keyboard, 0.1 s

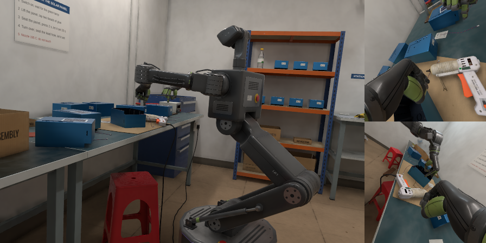R -87 99 1903, -20 94 -29, -54 -35 -76, 0, tips 31 54 86, 17 53 126, 6 45 83, -10 40 78, -24 41 76. L -229 118 1701, -1 100 1, 46 1 -89, 0, tips 21 -44 80, 17 -48 125, 6 -44 74, -10 -40 66, -23 -39 60. Base. Camera 965, 1 12 99, 100 -7 0

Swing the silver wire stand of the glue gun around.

R> thumb 0 1 0 middle 0 -1 -3
